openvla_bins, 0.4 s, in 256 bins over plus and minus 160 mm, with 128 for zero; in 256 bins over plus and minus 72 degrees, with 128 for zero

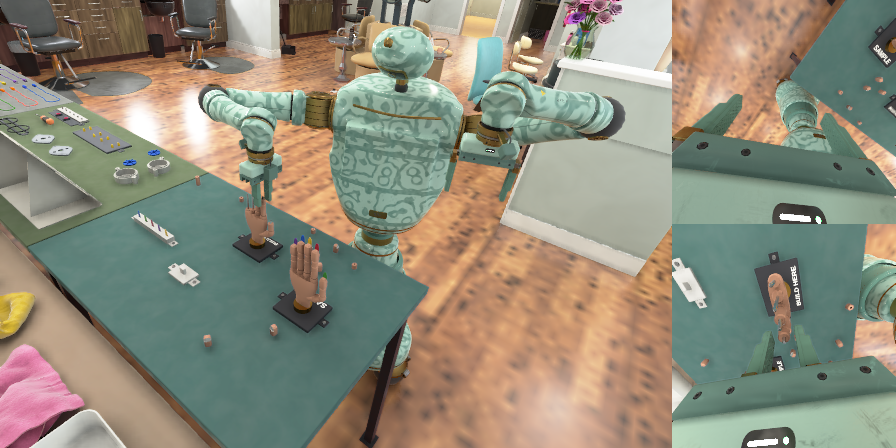R -202 -69 1038, -7 81 58, 59 -43 68, 29. L 313 -77 847, -7 81 58, -97 -20 17, 110. Base. Camera 749, 7 -81 -58

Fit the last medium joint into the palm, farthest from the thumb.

128 101 104 128 128 128 67 128 128 128 128 128 128 255 128 128 128
